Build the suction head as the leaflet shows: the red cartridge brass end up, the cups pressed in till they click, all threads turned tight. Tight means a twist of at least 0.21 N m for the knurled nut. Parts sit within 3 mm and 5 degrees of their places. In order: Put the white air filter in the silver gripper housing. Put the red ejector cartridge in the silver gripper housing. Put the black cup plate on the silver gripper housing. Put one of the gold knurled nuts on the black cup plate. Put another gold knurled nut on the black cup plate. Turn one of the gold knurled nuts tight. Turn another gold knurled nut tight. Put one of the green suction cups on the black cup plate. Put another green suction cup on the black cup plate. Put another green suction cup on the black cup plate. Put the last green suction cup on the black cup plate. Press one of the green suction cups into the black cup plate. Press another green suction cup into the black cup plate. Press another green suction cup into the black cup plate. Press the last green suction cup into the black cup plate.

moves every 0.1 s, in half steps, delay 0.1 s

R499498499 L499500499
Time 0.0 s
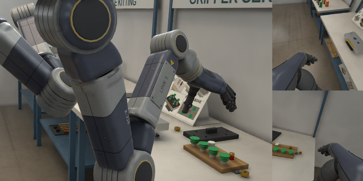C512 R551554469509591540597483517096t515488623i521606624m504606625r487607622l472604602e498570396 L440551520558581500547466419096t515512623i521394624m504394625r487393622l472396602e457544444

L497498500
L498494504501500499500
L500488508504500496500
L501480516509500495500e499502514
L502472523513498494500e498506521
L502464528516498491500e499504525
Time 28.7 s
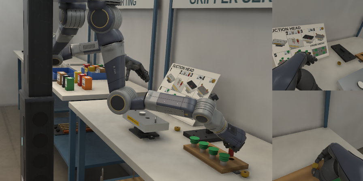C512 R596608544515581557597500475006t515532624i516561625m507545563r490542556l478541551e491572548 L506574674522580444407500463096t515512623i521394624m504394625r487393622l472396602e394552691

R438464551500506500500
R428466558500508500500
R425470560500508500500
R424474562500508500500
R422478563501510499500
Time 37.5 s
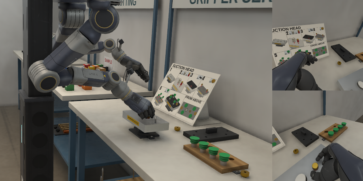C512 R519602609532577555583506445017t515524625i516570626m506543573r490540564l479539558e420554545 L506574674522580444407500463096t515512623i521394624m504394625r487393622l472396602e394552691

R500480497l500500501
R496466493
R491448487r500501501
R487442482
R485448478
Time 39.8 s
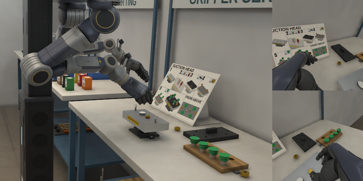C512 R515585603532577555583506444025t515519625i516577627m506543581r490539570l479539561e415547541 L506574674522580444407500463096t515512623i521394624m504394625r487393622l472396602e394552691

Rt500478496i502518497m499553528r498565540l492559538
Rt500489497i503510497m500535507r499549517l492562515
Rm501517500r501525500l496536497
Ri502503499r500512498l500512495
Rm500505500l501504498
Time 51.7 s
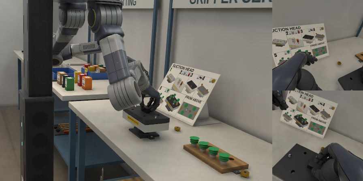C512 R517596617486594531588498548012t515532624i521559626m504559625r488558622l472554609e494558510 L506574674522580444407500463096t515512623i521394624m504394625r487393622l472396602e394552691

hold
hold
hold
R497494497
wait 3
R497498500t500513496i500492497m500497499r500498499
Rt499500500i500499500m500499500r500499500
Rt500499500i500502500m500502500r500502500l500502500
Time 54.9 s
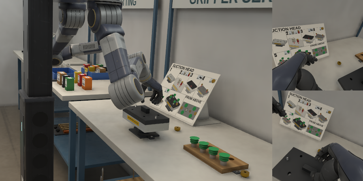C512 R518586614486594531588498548032t515523624i521570626m504570626r487570622l472572609e495556508 L506574674522580444407500463096t515512623i521394624m504394625r487393622l472396602e394552691

Rt500499500i500502500
Rt500492502i501510502m500506501r500495498l501499500
Rt500479502i502523502m501518502r501478485l503486496
Rt500471499i502526499m502528500r502472467l507470480
Rt500474497i502523496m502528499r503477454l506470462
Rm501519498r501493464l504484461
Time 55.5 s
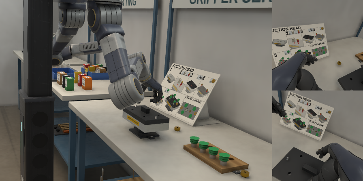C512 R518586614486594531588498548080t515499626i523595627m505593627r489544596l477547596e495556508 L506574674522580444407500463096t515512623i521394624m504394625r487393622l472396602e394552691

Rr500499480l501498476
Rl500500490
Rr500500498l500500498
Rr500500498l500500498
Li501500500r500508501l500501501
Rl500500498 Li502500500m501500500r500538496l502520507
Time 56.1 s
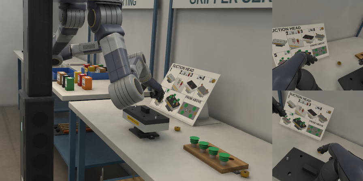C512 R518586614486594531588498548096t515488623i524606624m506607626r490540567l479539563e495556508 L506574674522580444407500463096t515512623i521394624m504394625r487393622l472396602e394552691

Rl500500498 Li502500500m502500500r502563471l505552498
Lr502552451l507562471
Lr502525452l505540452
Rl501500499 Lr501504474l502512464
Ll500499483
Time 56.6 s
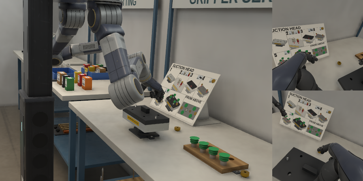C512 R518586614486594531588498548096t515488623i524606624m506607626r490540566l478539560e495556508 L506574674522580444407500463096t515512623i523394624m506394625r489460576l479462577e394552691

Lr500500498
R505498493501500501500 L505500493t500492501i500511501m500508500r500500498l500500497
R515494484503500503500 L518502484503502500500t500488501i500515501m500512500
R530488470506500503500 L538504468508506500500t500488501i501513500m500512500
R546482455511498506500 L557506450515508502500t500488500i501511500m500512500
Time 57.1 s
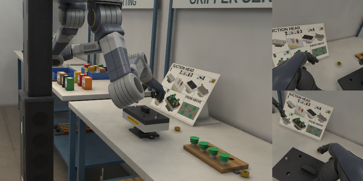C512 R520586612485594532588498548096t515488623i524606624m506607626r490540566l479539560e496554506 L508574672522580444407500464087t515505624i523405626m506401625r490460566l478461560e396553692

R559478443514496509500 L571510441518512502500t500487500i500512500m500512500
R565474435516496512500 L578514434521514502500t500488500i500512500m500512500
R564472436516496512500 L575516434524514502500t500489500i500505500m500511500e615494522
R556474443515498511500 L566518442524514502500t500496500i500504500m500505500e607488516
R552476450515498511500e507416472 L560520450521514502500t500497500m500504500e600486506
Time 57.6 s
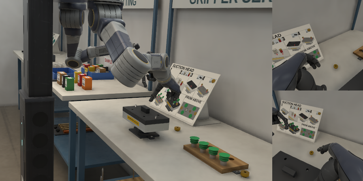C512 R536580598476587542586500551096t515488623i524606624m506607626r490540566l479539560e498530489 L527578657513589457403503476051t515487624i524422625m506420625r490460566l478461560e423554699

R549478453514498509500e492456483 L565526446524514502500t500499500e605482496
R544480457511500506500e483490491 L571534441527516503500t500491499i500505499m500506499r500500499l501499499e614478485
R533484467508500503500e483510496 L569544439527518503500t500498500i500501500m500501500r500499500l501500500e610478475
R521488478506498503500e490514501 L568554444527516503500i500499500r500500501e601480465
R509492489 L559566452525516501500r500500501e584484456
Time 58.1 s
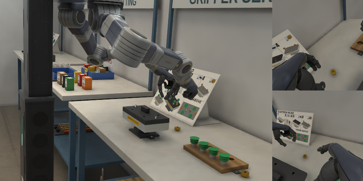C512 R549574586470581551586500551096t515488623i524606624m506607626r490540566l479539560e496519484 L546587642504597478400502492038t515479624i524426625m506426625r490460565l479461559e453548697

L546578461523514501500e567492452
L529578476520512501500t500501500e544500457
L516572488516510499500e527506464
L506556495510506499500
L500538500
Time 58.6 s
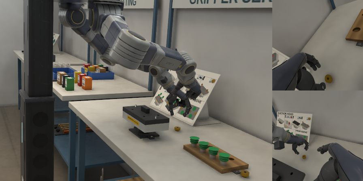C512 R551573584469580552585500552096t515488623i524606624m506607626r490540566l479539560e496519484 L558608633500600498400500505043t515482624i524424625m506424625r490460566l479461560e470546685

L499518501501500499500
hold
hold
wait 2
L497498503
R496498504
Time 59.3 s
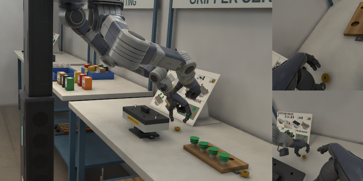C512 R551573584469580552585500552096t515488623i524606624m506607626r490540566l479539560e496519484 L558613632500600500400500506043t515482624i524424625m506424625r490460566l479461560e470548683

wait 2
R497500500
hold
L497504500
L496516498
L494528497
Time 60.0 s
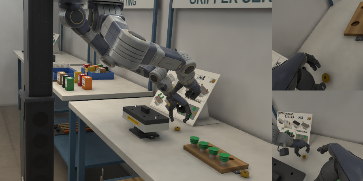C512 R551573584469580552585500552096t515488623i524606624m506607626r490540566l479539560e496519484 L558613632500600500400500506043t515482624i524424625m506424625r490460566l479461560e470548683

L496532498
L497528500t500495500i500505500m501505500
L497522500
L497514500t500495500m500505500
Lt500496500i500504500m500505500
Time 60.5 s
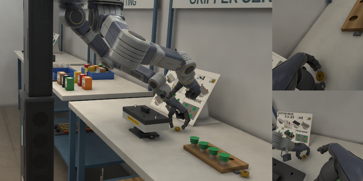C512 R551573584469580552585500552096t515488623i524606624m506607626r490540566l479539560e496519484 L558621632500600500400500506038t515480624i524427625m506427625r490460566l479461560e470551680

Lt500496500i500504500m500505500
Lt500496500i500504500m500505500
Lt500496500i500504500m500505500
L499500501t500501500i500504500m500501500
Li500504500
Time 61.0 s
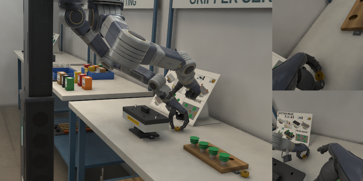C512 R550573584469580552585500552096t515488623i524606624m506607626r490540566l479539560e496519484 L558622632500600500400500506026t515475625i524434625m507434626r490460566l479461560e470551679

Li500505500
L496500501500502500500i500505500
Lt500494499i500501500m500503499
Lt501489498i499501499m500505498r500500498l500499498
R502498496t500512501i500492501m500492500 L497492500t500492499m500504499r500500497l500500497
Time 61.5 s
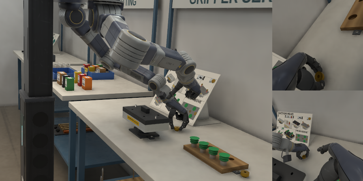C512 R551573584469580552585500552096t515488623i524606624m506607626r490540566l479539560e496519484 L558622632500600500400500507024t515476625i524439626m507435625r490460566l479461560e469551679

R512500484499502499500t500516501i500488501m500488500 L499480501t500493499i499503499r500500497e507490507
R527502464494502497500t500514501i500487501m500489500 L496464504t500492498i499504498m499505498r500500497l501500497e504486516
R542506445490504495500t500512500i500489500m500489500 L490448507t501491498m499506498r500500497e496486522
R554508432486506494500t500514500i500489500m500488500 L480438513500502500500t501490497i500505498r500500497l501499498e486486532
R561510425482508492500t500512500i500490500m500488500 L463430528t501488497i500505499m500507498r500500497l500500498e472488547
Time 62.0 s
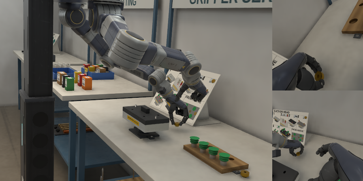C512 R557574577471582549586500550071t515505625i524590626m506593626r490540566l479539560e495519484 L557615632500600500400500507022t515473624i523438624m506435625r490460562l479461555e469549683

R563512424481508491500t500505500i500490500m501488500 L446430541500502500500t501487497m500507497l500500498e456490556
R563514424478508491500t500502500i500496500m501495500 L434438552499504501500i499505499r500499497l500500498
R561518425478510491500t500502500i500496500m500495500e520484504 L427448559t501486497i499506499m500508497l500499498
R561520425478510491500t501505499i500497499m500497499l500500499e520484504 L421460562501504501500i499506498
R560526423478510491500t500501500i500498500m500498500l500500499e522490507 L418468564501506501500
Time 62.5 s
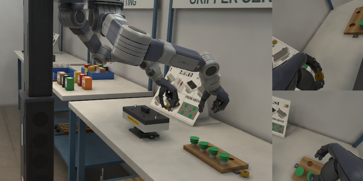C512 R576579555481592535590502543047t515516624i524578626m507578626r490540566l479539560e497516484 L542598644501600500400501509021t515473624i524439625m506436625r490459558l479460552e455546697

R560532426476510489500l501500500e525496510 L416474566r499499499l500499499
R558538428476508489500l500500501e528502513 L415478567499504501500
R557546432479508489500e528510515 L415482567
R551556437479510489500 L419486563501504501500r500498499
R545568445481510491500 L428490555e416460520
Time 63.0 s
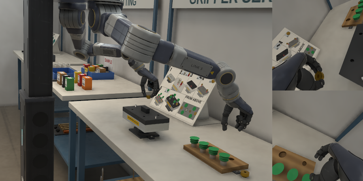C512 R593589533492598516594502535044t515517624i524576626m507577626r490540566l479539560e504516486 L520591662501600500401501513021t515473625i524439625m506436625r490459556l478459551e427542708

R536576456482508492500 L441492546499502501500
R523578471486506494500 L459494532
R512566486489504494500 L475498520
R503548497e512520516
R497528500
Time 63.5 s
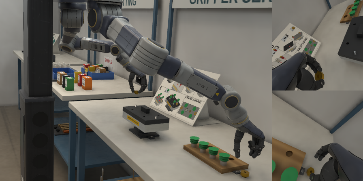C512 R603609522499600502596501528044t515517624i524576626m507576626r490540566l478539560e510525493 L507589673501600500401501515021t515473625i524439625m506436625r490457556l478459551e409534711

R497512500499500499500 L497498500
hold
hold
hold
hold
hold
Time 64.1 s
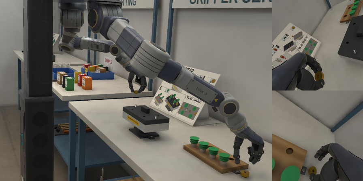C512 R603613522500600500596500528044t515517624i524576626m507576626r490540566l478539560e511527494 L506589673500600500401500515021t515473625i524439625m506436625r490457556l478459551e409534711

R500496500
hold
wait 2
R496508490
R495520480
R497532481
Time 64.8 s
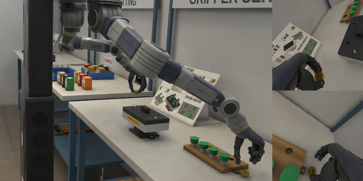C512 R603614521500600500596500528044t515517624i524576626m507576626r490540566l478539560e511528494 L506589673500600500401500515021t515473625i524439625m506436625r490457556l478459551e409534711

R496536490t500505500i500495500m500495500
R497530497i500494500m500494500
R500518500t500505500i500494500m500494500 Lt500486496i499505499m499509497
R499508501t500504500i500494500m500494500
Rt500504500i500494500m500494500
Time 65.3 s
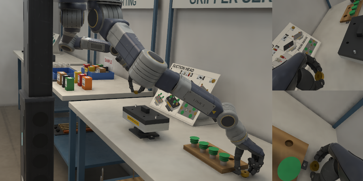C512 R603622518500600500596500528034t515522625i524571626m507571626r490540566l478539560e510535498 L506589673500600500401500515021t515473624i524439625m506436625r490457556l478459551e409534711

Rt500504500i500493500m500494500
Rt500505500i500493500m500494500
R497500500t500501500i500498500m500497500
Rt501506498i499497498m500497498l501500499
Rt501512497i499495498m499496498r500500497l501500497
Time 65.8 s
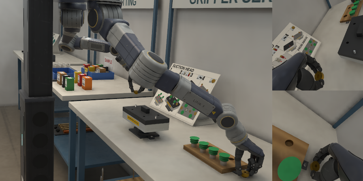C512 R603622518500600500596500528024t515525625i524564626m507564626r490540566l478539560e510535498 L506589673500600500401500515021t514473624i523439625m506436626r490457556l478459551e409534711

Rt501516496i499493498m499494497
Rr500500497l501500497
Rt501515496i499492498m500493497r500500497l501500497
R500496500 L499498499
R499486501r500500497l500500498 L498498489500502500500
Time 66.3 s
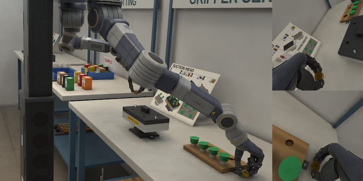C512 R603622518500600500596500528021t515527624i524563626m506564625r490540561l479539555e510535498 L506589673500600500401500515021t514473624i523439625m506436626r490457556l478459551e409534711

R496474501500498500500r500501497l500500498 L497498476
R490458507500494500500e495470480 L498496459500504500500
R484446515500488500500r500501498l500501498e490462474 L497496443500506500500
R469440528500482500500e480462469 L496496428501506499500
R456440543500476500500e474462469 L497496416501508499500
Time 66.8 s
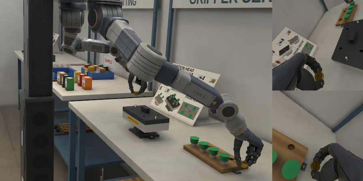C512 R600613521500600500594500534021t515527624i524563626m506564625r490541558l479540553e509529494 L506588662500600500402500518021t514473624i523439625m506436626r490457556l478459551e413538710

R444442554500472500500r500501499l500501499e472468472 L498498412500510500500
R438448562500468500500e473470476 L498504418500510500500
R435456565500466500500e477476481 L497510432500508500500
R436460567501466501500r499501499l500501499e481480485 L497514449
R436466567501466501500e485488489 L497518473500502500500
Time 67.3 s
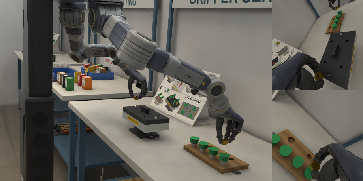C512 R585599536500600499580500560021t515527624i524563626m506564625r490542557l478541551e501520486 L506590641500600500403500526021t514473624i523439625m506436626r490457556l478459551e425547704

R435470565500464500500e488490492 L496520490
R436472564500464500500e493492495
R438474562501466501500e497492497
R438478562501464501500e503496500 L499500501
R436480564501464501500e508498503 L499500501
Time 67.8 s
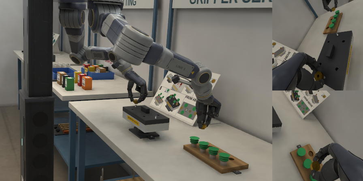C512 R567591554500600500556500583021t515527624i524563626m506564625r489542556l478542551e498516484 L506593638500600500404500527021t514473624i523439625m506436626r490457556l478459551e427550702

R436482567500466500500e514494503
R435484565500466500500e520494507
R433486566501466501500e522500509
R430488569501466501500e529502514
R429492570500466500500e537500517
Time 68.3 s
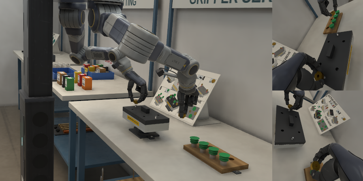C512 R550587572500600500525500597021t515527624i524563626m506564625r489542556l478542551e502515485 L506593638500600500404500527021t514473624i523439625m506436626r490457556l478459551e427550702

R429494570500468500500e544502525
R430498569500472500500e545508529
R436506564500476500500e545512532
R447514551501480501500e538516530
R459520538503486500500e527518527
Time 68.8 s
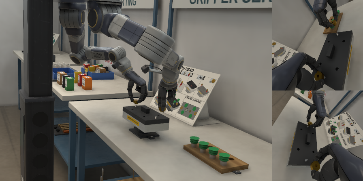C512 R532588591500600499498501600021t515527624i524563626m506564625r489542556l478542551e514516492 L506593638500600500404500527021t514473624i523439625m506436626r490457556l478459551e427550702

R476524522501492499500e515518516
R491520508500496500500
R496512501
hold
R499500499
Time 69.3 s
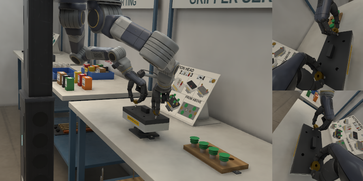C512 R528593595500600500492500600021t515527624i524563626m506564625r489542556l478542551e518520496 L506593638500600500404500527021t514473624i523439625m506436626r490457556l478459551e427550702

hold
hold
L497500497
Lm500510496
L497502497
L497502497
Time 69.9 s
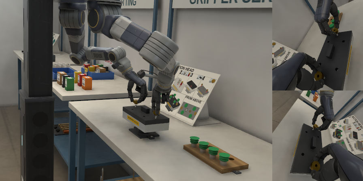C512 R528593595500600500492500600021t515527624i524563626m506564625r489542556l478542551e517520496 L506593638500600500404500527021t514473624i523439625m506436626r490457556l478459551e427551702

L496502498
L497504500
R497498500 L497504500
L497504500
L497506500
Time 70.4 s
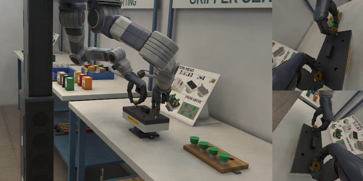C512 R528593595500600500492500600021t515527624i524563626m506564625r489542556l478542551e517520496 L506594638500600500404500527021t514473624i523439625m506436625r490457556l478459551e427551702

L497506500
Ri498491497m500493498r500501500 L497504500
L499502501
L497502503
hold
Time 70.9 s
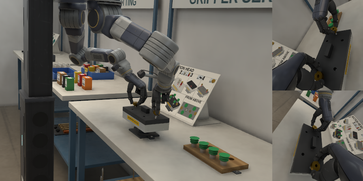C512 R528593595500600500492500600021t515527624i524563626m506564626r490543556l478542551e517520496 L506596637500600500404500527021t515473624i523439625m506436625r490457556l478459551e426551701

hold
hold
R496502501
R496504501
R496504501
R497504503
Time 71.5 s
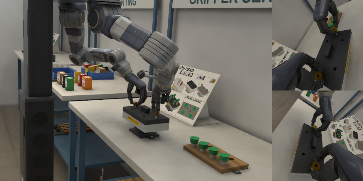C512 R528594595500600500492500600021t515527624i524563625m507564626r490543556l478542551e517521496 L506596637500600500404500527021t515473624i523439625m506436625r490457556l478459551e426551701

R499504501
R497504500
R497506500
hold
R499502501
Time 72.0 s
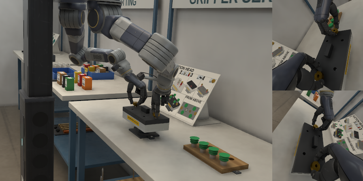C512 R527595595500600500492500600021t515526624i524562625m507563626r490543556l478542551e517522497 L506596637500600500404500527021t515473624i523439625m506436625r490457556l478459551e426551701

R499502501
hold
hold
R499500501500516500500 L498502504500516500500
R497500500500530500500 L497502506500532500500
R497500500500536500500 L497504508500536500500
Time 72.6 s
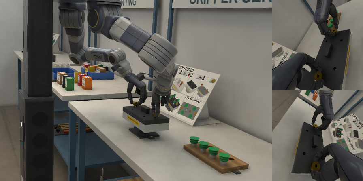C512 R528596595500600500497500600021t514526624i524562625m507563626r490543556l478542551e516523496 L506596637500600500405500531021t515473624i523439625m506436625r490457556l478459551e427549703

R497502500500538500500 L497504508500538500500
R496502498500550500500 L497504508501552501500
R496502498500562500500t504515496i499493498 L495506507501564501500
R497502500499568501500 L497504508500568500500t497487497
R497502500497568500500e431580534 L500504508501568499500
